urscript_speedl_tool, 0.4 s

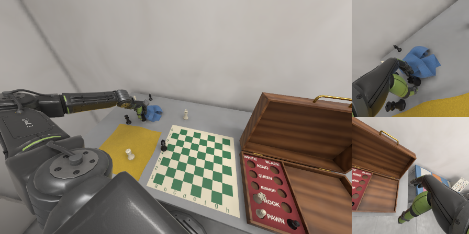R 551 188 -10, 0 100 0, 60 0 80, 96, tips 15 -12 123, 21 106 124, 4 106 125, -13 107 122, -28 104 102. L -209 496 545, 0 100 0, -17 0 -99, 37, tips 15 -21 125, 24 -73 125, 7 -73 125, -10 -40 66, -21 -39 59. Base. Head 37 43. Camera 539, 0 68 73, 100 0 0

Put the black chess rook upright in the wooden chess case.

speedl(in_tool([0.000, 0.000, 0.000, 0.00, 0.00, 0.00]), a=5) # right
rq_move(0) # right
set_thumb([0.000, 0.000, 0.000]) # right
set_index([0.000, 0.000, 0.000]) # right
set_middle([0.000, 0.000, 0.000]) # right
set_ring([0.000, 0.000, 0.000]) # right
set_little([0.000, 0.000, 0.000]) # right
speedl(in_tool([0.002, -0.001, -0.001, 0.00, 0.00, 0.00]), a=5) # left
rq_move(199) # left
set_thumb([0.000, -0.024, 0.000]) # left
set_index([0.002, 0.022, 0.000]) # left
set_middle([-0.001, 0.019, 0.000]) # left
set_ring([0.000, 0.000, 0.000]) # left
set_little([0.000, 0.000, 0.000]) # left
set_base([0.000, 0.000, 0.000])
set_head([0.00, 0.00])
